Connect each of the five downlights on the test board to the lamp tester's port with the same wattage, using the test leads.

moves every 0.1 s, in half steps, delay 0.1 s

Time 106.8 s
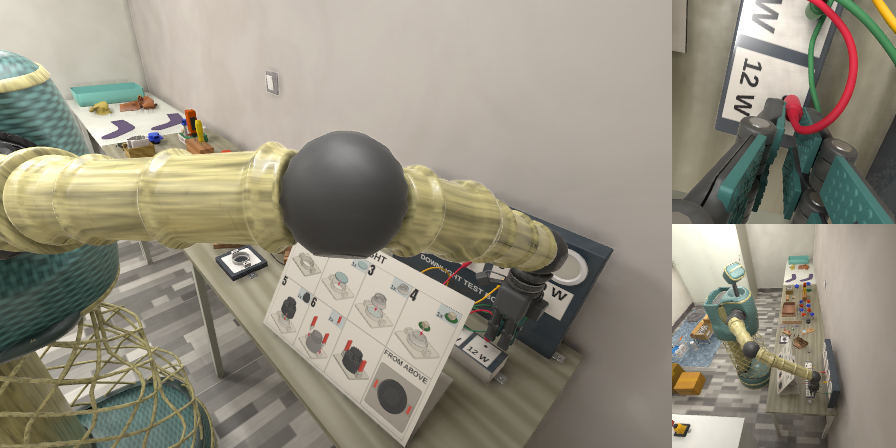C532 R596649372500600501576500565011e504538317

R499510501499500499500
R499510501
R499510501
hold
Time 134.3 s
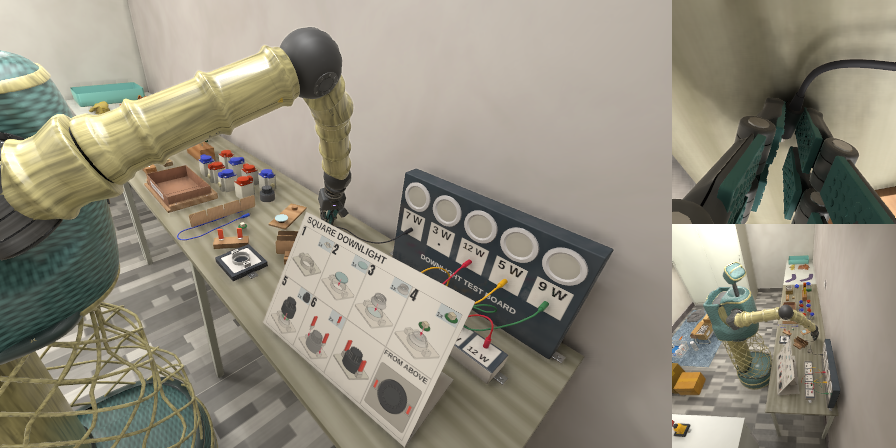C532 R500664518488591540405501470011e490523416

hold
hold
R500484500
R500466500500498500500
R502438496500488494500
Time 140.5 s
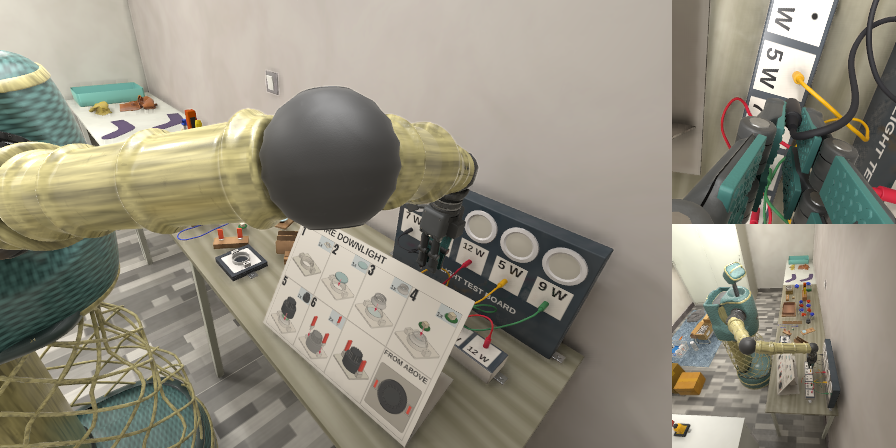C532 R567626405498600503577500564011e501529313

R548542461500500500500
R519570491
R500578508
R490570512
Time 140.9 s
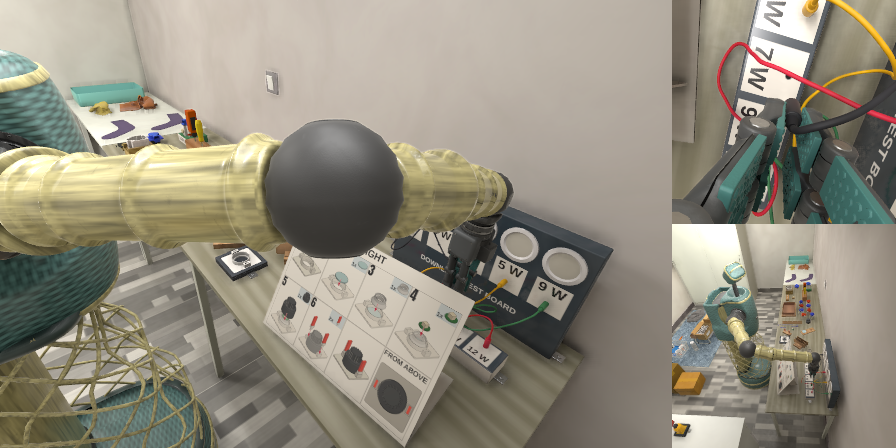C532 R576639398497600502577500564011e503535315

R488554511
R491536508e505518506
R494516505
R497504503
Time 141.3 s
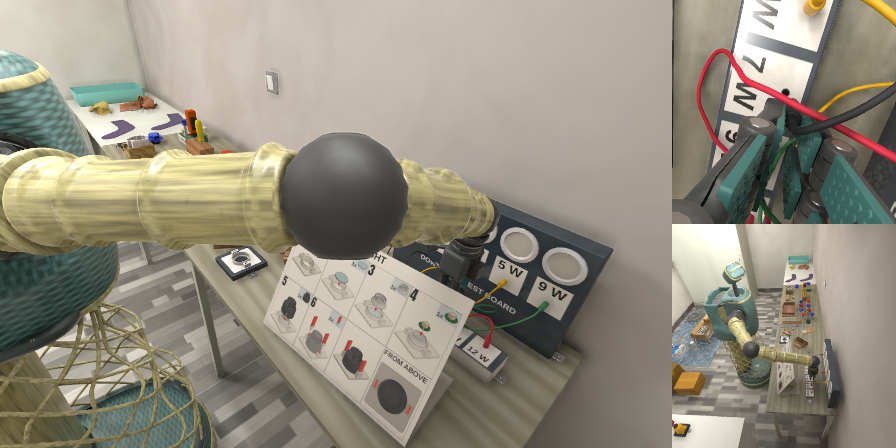C532 R575648400498600502577500564011e504538317

hold
hold
hold
hold
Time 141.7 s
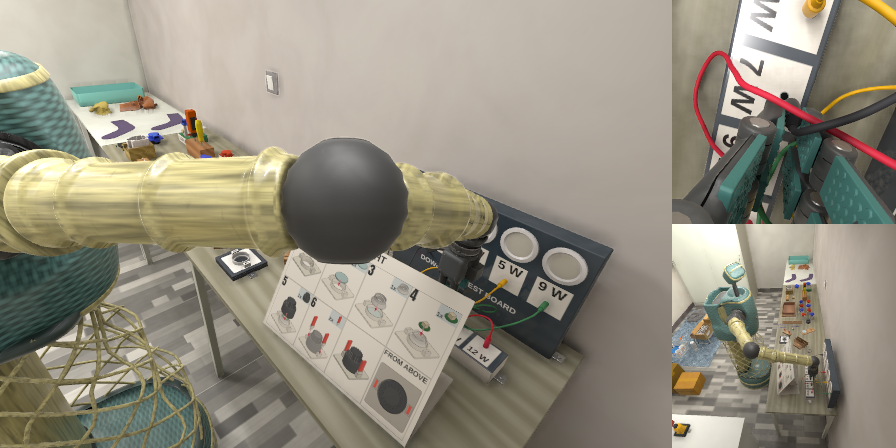C532 R575648400498600503577500564011e504538317

R493508498493500493500
R489514500485498487500
R490514501488498490500
R496510501
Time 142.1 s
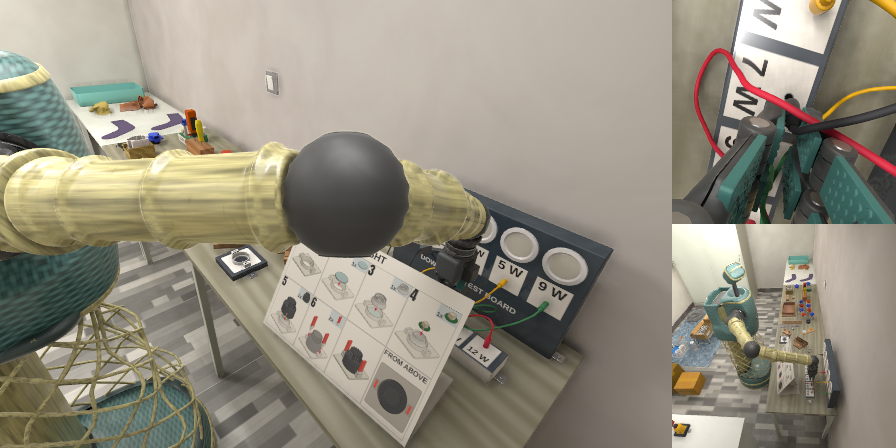C532 R573650400504600496576500565011e505536320

R500512500
R500512500
hold
R499504501
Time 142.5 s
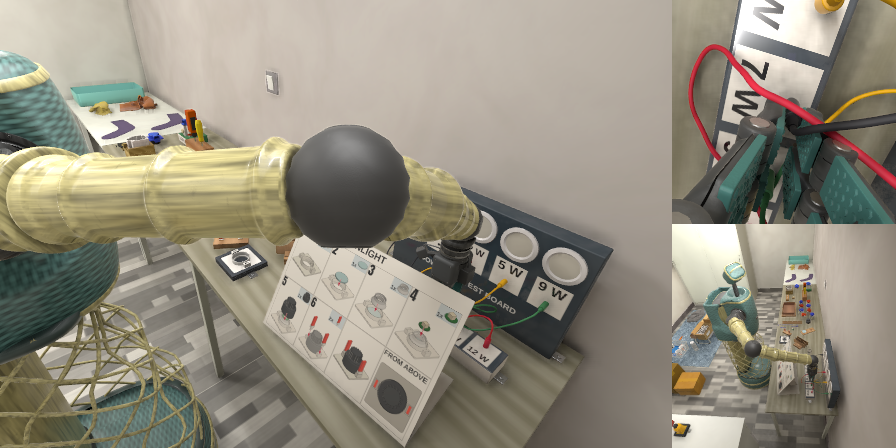C532 R573652400504600496576500565011e505537321

hold
hold
hold
R500508500
R499512499
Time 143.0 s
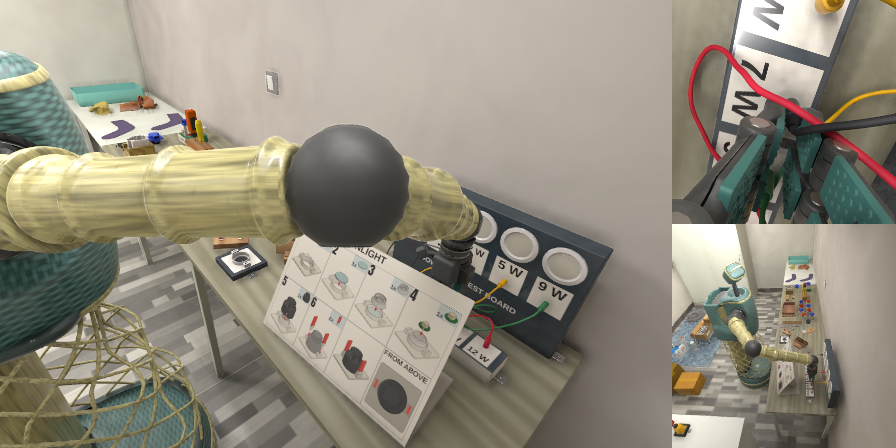C532 R573652400504600496576500565011e505537321

R499518499
R499524499
R499526499
R499528499
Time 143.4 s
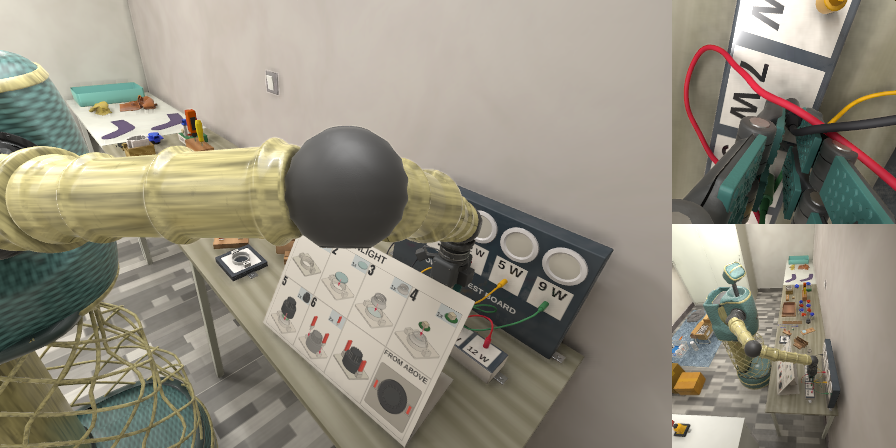C532 R573654400504600496576499565011e505537321

hold
hold
R499510499e501508499
R499498499
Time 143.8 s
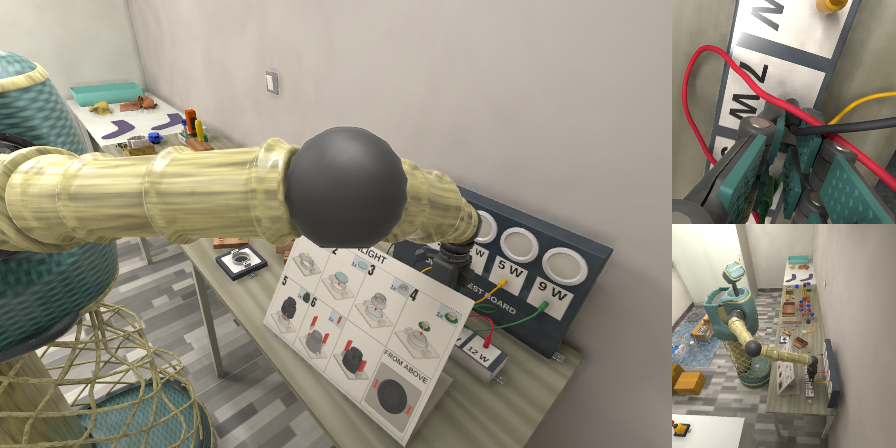C532 R573654400504600496576499565011e505538320

R499496499
R499496499
hold
hold
